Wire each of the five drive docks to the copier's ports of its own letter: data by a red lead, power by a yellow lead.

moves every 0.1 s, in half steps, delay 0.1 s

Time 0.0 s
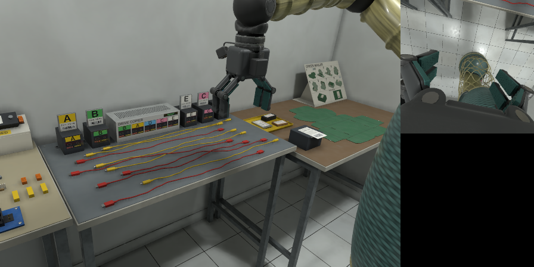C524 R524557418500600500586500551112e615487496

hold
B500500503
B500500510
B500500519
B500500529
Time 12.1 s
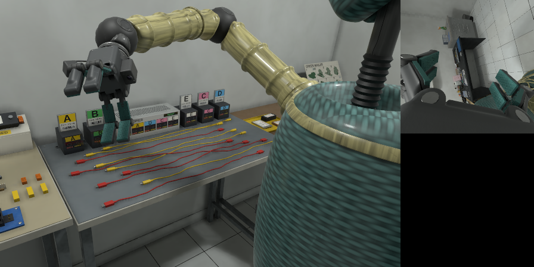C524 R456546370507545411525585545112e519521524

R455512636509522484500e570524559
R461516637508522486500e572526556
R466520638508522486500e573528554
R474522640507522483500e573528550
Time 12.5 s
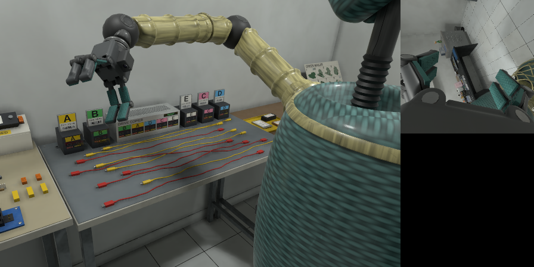C524 R447549399497550414542579545112e534527537

R481526639507524483500e575530546
R487528641507524483500e576534545
R494530640506524482500e574532539
R501534637507524481500e576530536
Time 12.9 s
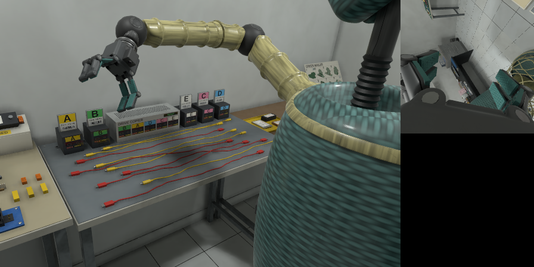C524 R444555430490555417559570540112e550534547

R507534634507522481500e579528532
R514536634504522481500e576532528
R521538630504524481500e575534526
R526542629507524481500e573536522
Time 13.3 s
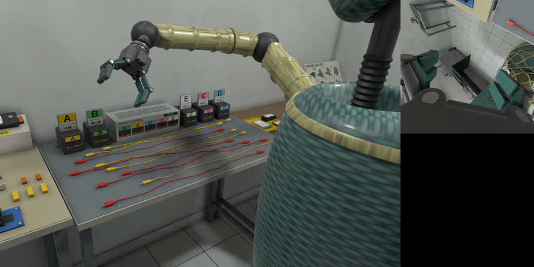C524 R446563459484560422574560530112e567542553

R531542625508524479500e575532518
R536542621508524479500e573530515
R542540618508524479500e572528512
R548542619510524478500e571528509
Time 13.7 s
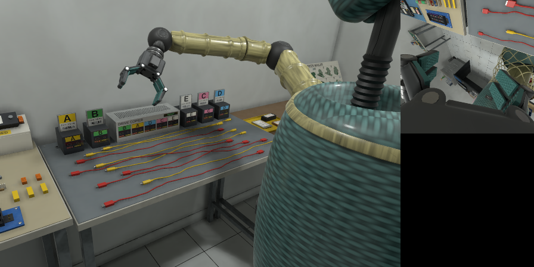C524 R453573486480566428587546518112e583549557

R552540616513526478500e569524506
R554538613515526479500e568524503
R557536612517528480500e564524501
R561536613519530479500e566524499
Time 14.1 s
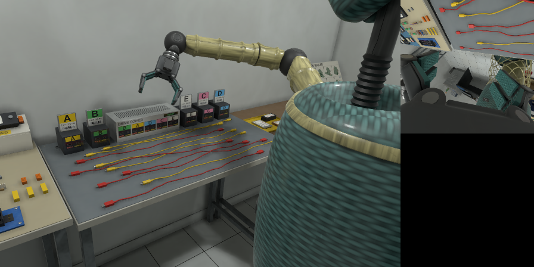C524 R465582512478576438595530504112e598555558

R563532609520530477500e559522498
R567528604520532477500e553524496
R568526602520534477500
R570524599521534480500
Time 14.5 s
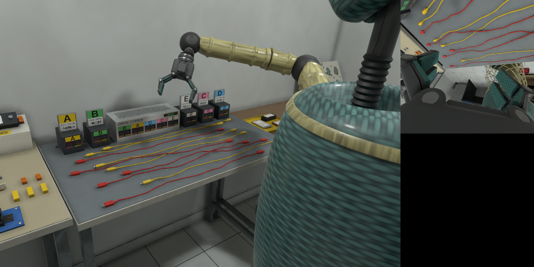C524 R479589535479587455598515483112e611560557

R568522593521534480500
R567520588518534481500
R565516582517532482500
R567516576517532482500
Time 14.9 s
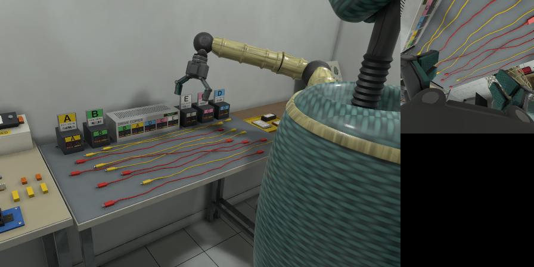C524 R494594556483594472591505460112e622564555

R564514568516532484500
R561512561514530485500
R558510555513528486500
R555508549512526488500
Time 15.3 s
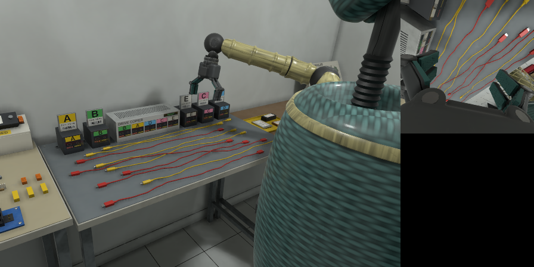C524 R508598571489598485580500440112e630569553

R551508544511524490500
R545506538511520490500
R542506531511518490500
R536504526510518492500
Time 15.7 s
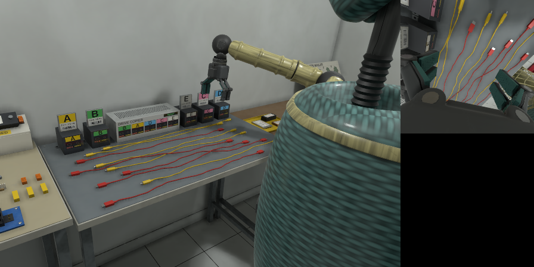C524 R519600581495600494568499427112e635573551

R530502520506516494500
R524500514505512496500
R520500509505510496500
R514500504505508496500
